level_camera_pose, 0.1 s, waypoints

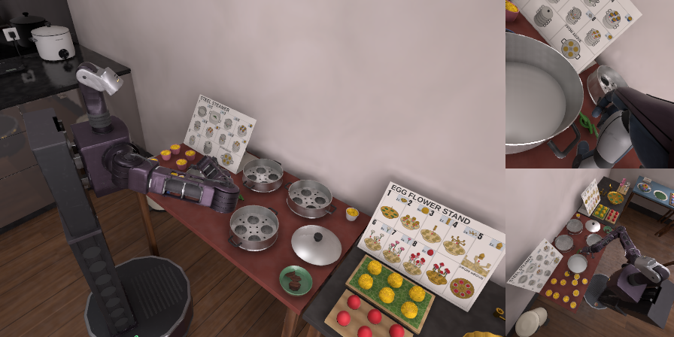R -106 927 1069, 0 100 -1, 53 1 85, 24, tips 13 14 91, 13 65 91, 5 37 62, -8 34 55, -18 33 50. Base. Camera 1044, 3 61 79, 100 -4 0
R474732517500600499553501585024t500500500i500500500m500500500r500500500l500500500 B500500500

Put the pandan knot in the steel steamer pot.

R480732520500600500570500572030t500496499i499503500m500500501
